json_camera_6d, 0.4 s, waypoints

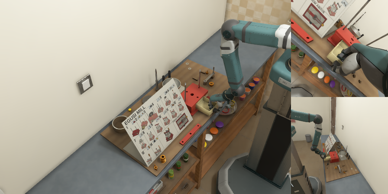R 423 74 1738, 10 72 69, -77 -38 50, 20, tips 19 28 125, 24 63 125, 6 62 125. Base. Camera 1378, -8 -70 -71
{"arm": {"position": [0.423, 0.074, 1.738], "rotation": [-0.627, 0.584, -0.516, -0.773, -0.385, 0.504], "gripper": 0.020, "thumb": [0.019, 0.028, 0.125], "index": [0.024, 0.063, 0.125], "middle": [0.006, 0.062, 0.125]}, "base": [0.000, 0.000, 0.000]}

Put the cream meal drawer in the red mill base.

{"arm": {"position": [0.411, 0.069, 1.747], "rotation": [-0.621, 0.590, -0.516, -0.777, -0.376, 0.505], "gripper": 0.005, "thumb": [0.019, 0.062, 0.110], "index": [0.021, 0.046, 0.119], "middle": [0.005, 0.049, 0.118]}, "base": [-0.001, 0.000, 0.000]}
